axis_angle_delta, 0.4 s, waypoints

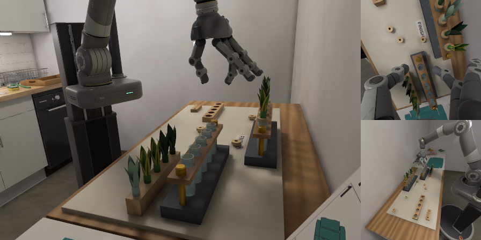R 629 137 269, 1 16 -99, 98 17 3, 59, tips 0 -42 176, 30 118 163, 0 40 178, -30 123 158. Camera 1143 -422 380, -74 60 -30, 64 77 -5

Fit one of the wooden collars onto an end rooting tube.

position: -3.1 9.1 2.7; rotation: 0.73 0.68 -0.05 1.5; gripper: 5.9; thumb: 0.0 0.0 0.0; index: 0.0 0.6 -0.5; middle: 0.0 0.0 0.0; ring: 0.0 0.1 0.0
